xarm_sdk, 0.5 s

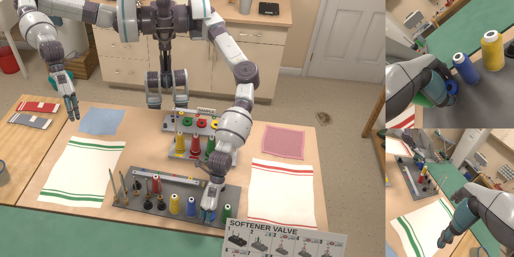R 522 -447 336, 0 0 -100, 96 26 0, 119, tips 21 -14 152, 30 130 154, 6 130 155. L 946 112 29, 0 1 -100, -94 35 0, 51, tips 22 -22 153, 34 -91 154, 9 -95 154. Base. Camera 1786 -71 1372, -71 9 -69, 12 99 1
right.set_servo_cartesian([521.6, -447.2, 336.3, 179.8, -0.2, 105.2])
right.set_gripper_position(850)
right.move_thumb(21.3, -13.6, 151.9)
right.move_index(29.9, 129.6, 153.6)
right.move_middle(5.7, 130.3, 154.5)
left.set_servo_cartesian([946.2, 111.6, 29.1, 179.8, 0.3, -110.4])
left.set_gripper_position(363)
left.move_thumb(21.6, -22.0, 153.0)
left.move_index(33.8, -91.2, 154.2)
left.move_middle(9.0, -95.3, 154.3)
base.move(0.0, 0.0, 0.0)

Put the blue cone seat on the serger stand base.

right.move_thumb(21.2, -13.5, 151.9)
left.set_servo_cartesian([944.7, 110.8, 98.8, 179.9, 0.4, -111.5])
left.set_gripper_position(251)
left.move_thumb(22.0, -31.7, 152.2)
left.move_index(32.7, -85.1, 154.2)
left.move_middle(9.0, -90.0, 153.5)
base.move(0.1, 0.0, 0.0)
